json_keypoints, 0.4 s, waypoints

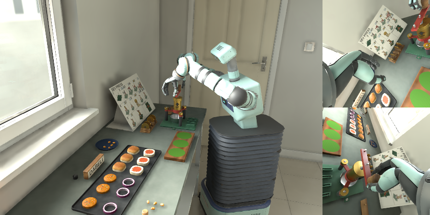R 431 -101 1037, 0 0 -100, 94 34 0, 30, tips 13 17 104, 19 59 106, 3 60 105. L 552 196 1090, 0 -1 -100, -70 71 -1, 29, tips 13 -18 105, 18 -60 106, 3 -61 105. Base. Camera 830 1514 1531, -16 -92 -36, -99 17 1
{"right": {"points": [431.5, -101.4, 1156.8, 407.9, -109.5, 1036.8, 454.6, -92.5, 1036.8], "thumb": [13.1, 17.1, 104.4], "index": [18.5, 59.1, 105.7], "middle": [3.0, 59.8, 105.0]}, "left": {"points": [552.0, 196.8, 1210.0, 535.1, 213.7, 1089.9, 569.8, 178.7, 1090.2], "thumb": [12.8, -18.4, 104.9], "index": [17.8, -59.9, 105.8], "middle": [3.3, -60.5, 104.9]}, "base": [0.0, 0.0, 0.000]}

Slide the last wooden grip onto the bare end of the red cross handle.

{"right": {"points": [431.9, -101.8, 1163.3, 407.0, -110.3, 1043.3, 456.4, -92.3, 1043.3], "thumb": [13.1, 15.8, 104.3], "index": [18.1, 61.6, 105.7], "middle": [3.0, 60.8, 104.9]}, "left": {"points": [551.9, 196.7, 1210.0, 535.0, 213.7, 1089.9, 569.7, 178.7, 1090.2], "thumb": [13.0, -18.4, 104.9], "index": [17.9, -59.8, 105.8], "middle": [3.3, -60.2, 105.3]}}
